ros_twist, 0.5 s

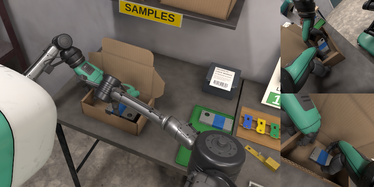R 541 53 886, 0 1 -100, 100 -1 0, 52, tips 15 14 124, 24 80 125, 7 80 125, -10 42 56, -22 42 51. L 544 174 884, 3 1 -100, 1 100 1, 4, tips 13 -37 123, 22 -56 124, 5 -56 124, -10 -44 55, -22 -42 51. Base. Camera 36 -227 1549, 64 27 -71, 42 -91 3

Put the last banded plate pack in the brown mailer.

right_twist: {linear: {x: -0.004, y: -0.028, z: 0.139}, angular: {x: 0.07, y: -0.01, z: 0.03}}
right_gripper: {position: 0.065}
right_thumb: {thumb_x: 0.000, thumb_y: -0.015, thumb_z: 0.000}
right_index: {index_x: 0.000, index_y: 0.011, index_z: 0.000}
right_middle: {middle_x: 0.000, middle_y: 0.011, middle_z: 0.000}
right_ring: {ring_x: 0.001, ring_y: -0.006, ring_z: 0.014}
right_little: {little_x: 0.000, little_y: -0.003, little_z: 0.011}
left_twist: {linear: {x: 0.000, y: 0.000, z: 0.000}, angular: {x: 0.00, y: 0.00, z: 0.00}}
left_gripper: {position: 0.000}
left_thumb: {thumb_x: 0.000, thumb_y: 0.000, thumb_z: 0.000}
left_index: {index_x: 0.000, index_y: 0.000, index_z: 0.000}
left_middle: {middle_x: 0.000, middle_y: 0.000, middle_z: 0.000}
left_ring: {ring_x: 0.000, ring_y: 0.000, ring_z: 0.000}
left_little: {little_x: 0.000, little_y: 0.000, little_z: 0.000}
cmd_vel: {linear: {x: 0.000, y: 0.000}, angular: {z: 0.000}}
